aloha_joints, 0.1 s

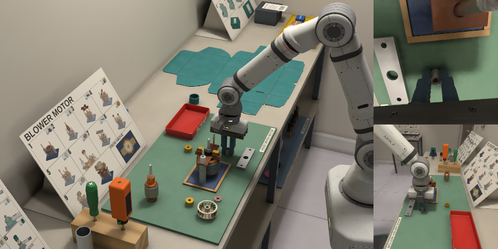R joints 10 20 119 0 42 -85, 496 -78 23, 0 0 -100, 97 -26 0, 14. Torso joints 344. Camera 421 1345 1067, 12 -82 -55, -99 -14 0
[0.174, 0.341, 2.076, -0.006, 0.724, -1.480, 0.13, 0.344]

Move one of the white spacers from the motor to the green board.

[0.174, 0.341, 2.078, -0.006, 0.721, -1.480, 0.26, 0.344]
